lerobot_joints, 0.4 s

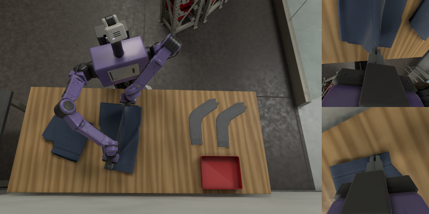R joints 116 28 39 86 -81 -61 110, 649 -260 829, 44 -27 -86, -53 -85 0, 4. L joints 156 9 52 121 2 -47 49, 307 -57 973, -10 -33 -94, -27 -90 34, 4. Torso joints 671. Base. Camera 813 -22 2274, -30 14 -94, 31 95 4
{"right_j1.pos": 115.7, "right_j2.pos": 27.6, "right_j3.pos": 38.7, "right_j4.pos": 86.5, "right_j5.pos": -81.4, "right_j6.pos": -61.0, "right_j7.pos": 109.9, "right_grip.pos": 5, "left_j1.pos": 156.2, "left_j2.pos": 9.2, "left_j3.pos": 52.3, "left_j4.pos": 121.5, "left_j5.pos": 1.7, "left_j6.pos": -46.9, "left_j7.pos": 49.4, "left_grip.pos": 4, "t1.pos": 670.7, "forward.pos": 0.0, "left.pos": 0.0, "turn_left.pos": 0.0}

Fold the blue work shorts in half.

{"right_j1.pos": 111.6, "right_j2.pos": 19.4, "right_j3.pos": 42.3, "right_j4.pos": 78.8, "right_j5.pos": -78.2, "right_j6.pos": -60.8, "right_j7.pos": 105.7, "right_grip.pos": 3, "left_j1.pos": 159.7, "left_j2.pos": 13.1, "left_j3.pos": 48.3, "left_j4.pos": 126.1, "left_j5.pos": 1.3, "left_j6.pos": -45.2, "left_j7.pos": 50.5, "left_grip.pos": 0, "t1.pos": 670.4, "forward.pos": 0.1, "left.pos": 0.0, "turn_left.pos": -4.1}
